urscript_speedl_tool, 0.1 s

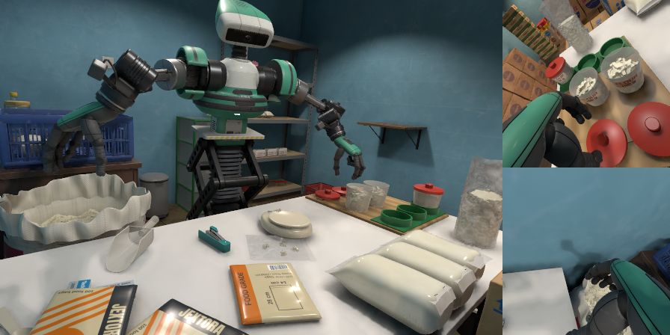R -331 151 563, 0 98 -17, -100 1 6, 85, tips 15 -3 124, 21 97 126, 4 97 126, -13 98 122, -27 94 107. L 366 245 1068, 0 100 1, -77 -1 64, 50, tips 15 -15 124, 23 -79 125, 7 -79 125, -10 -40 66, -22 -39 59. Base. Camera 1083, 1 22 97, 100 -7 0

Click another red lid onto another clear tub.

speedl(in_tool([0.000, 0.000, 0.000, 0.00, 0.00, 0.00]), a=5) # right
rq_move(29) # right
set_thumb([0.000, 0.000, 0.000]) # right
set_index([0.000, 0.000, 0.000]) # right
set_middle([0.000, 0.000, 0.000]) # right
set_ring([0.000, 0.000, 0.000]) # right
set_little([0.000, 0.000, 0.000]) # right
speedl(in_tool([0.001, 0.018, 0.045, 0.00, 0.00, 0.00]), a=5) # left
rq_move(123) # left
set_thumb([0.000, 0.000, 0.000]) # left
set_index([0.000, 0.000, 0.000]) # left
set_middle([0.000, 0.000, 0.000]) # left
set_ring([0.000, 0.000, 0.000]) # left
set_little([0.000, 0.000, 0.000]) # left
set_base([0.000, 0.000, 0.00])
